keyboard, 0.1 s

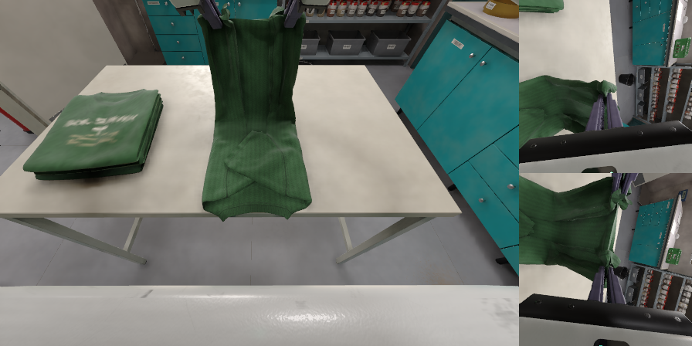R 73 154 561, -13 72 68, -3 -69 72, 8. L -105 155 559, 14 72 68, -3 -68 73, 7. Base. Head 0 55. Camera 1224, 0 82 57, 100 0 0

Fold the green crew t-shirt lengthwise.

R> f1 w1 x1 L> f1 w1 x1
